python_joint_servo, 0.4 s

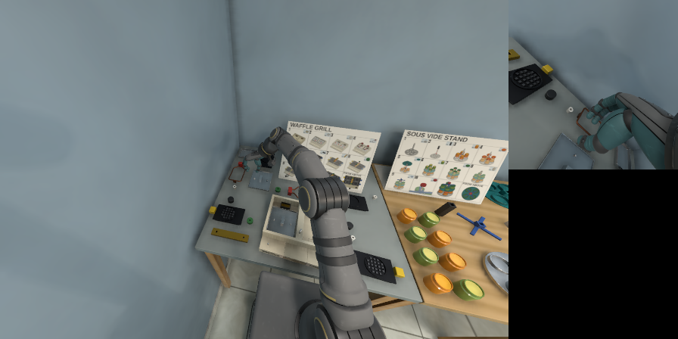R joints -19 50 5 56 34 61 -77, 551 302 141, 0 -1 -100, 8 100 -1, 30, tips 13 18 105, 20 61 105, 6 61 105. Torso joints 580. Base. Camera 20 179 694, 69 15 -71, 21 -98 0
arm.servo_j([-0.333, 0.878, 0.079, 0.971, 0.590, 1.063, -1.349])
arm.gripper.move(0.030)
arm.move_thumb(0.013, 0.018, 0.105)
arm.move_index(0.020, 0.061, 0.105)
arm.move_middle(0.006, 0.061, 0.105)
torso.move(0.580)
base.move(0.000, 0.000, 0.000)

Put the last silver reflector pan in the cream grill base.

arm.servo_j([-0.329, 0.872, 0.080, 0.979, 0.592, 1.061, -1.354])
base.move(0.031, 0.057, 0.001)
